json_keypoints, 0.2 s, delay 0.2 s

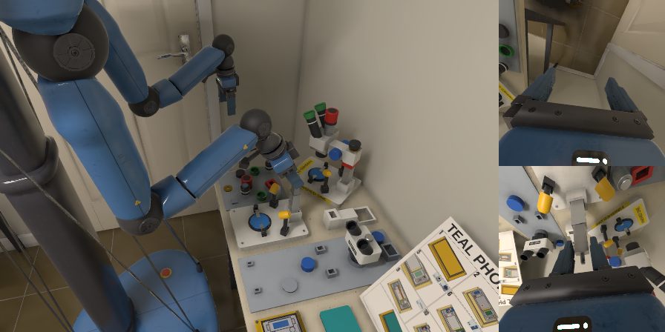R 506 -138 177, 49 -7 -87, 12 99 -1, 31. L 457 335 162, 0 0 -100, 0 100 0, 94. Base. Camera 160 -731 801, 26 72 -65, 94 -35 -1
{"right": {"points": [446.5, -129.9, 281.0, 502.3, -163.6, 177.0, 508.7, -112.6, 176.6]}, "left": {"points": [457.3, 334.9, 282.0, 457.3, 391.9, 162.0, 457.3, 277.9, 162.0]}, "base": [0.0, 0.0, 0.000]}

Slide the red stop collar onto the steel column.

{"right": {"points": [433.9, -128.5, 303.0, 489.6, -162.2, 199.0, 496.0, -111.1, 198.6]}, "left": {"points": [462.1, 305.8, 274.1, 464.5, 342.7, 154.1, 459.5, 268.8, 154.1]}, "base": [0.0, 0.1, 0.000]}
